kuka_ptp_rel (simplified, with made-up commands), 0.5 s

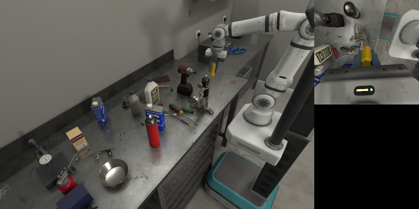R joints -11 -16 120 1 73 -92, 360 63 310, 4 2 -100, -97 -23 -5, 25. Torso joints 526. Base. Camera -59 950 853, 56 -53 -64, -74 -67 -10

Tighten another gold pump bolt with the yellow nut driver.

PTP_REL {A1 -0.04, A2 -0.07, A3 0.02, A4 -0.02, A5 -0.02, A6 63.83}
GRIP(15.1)
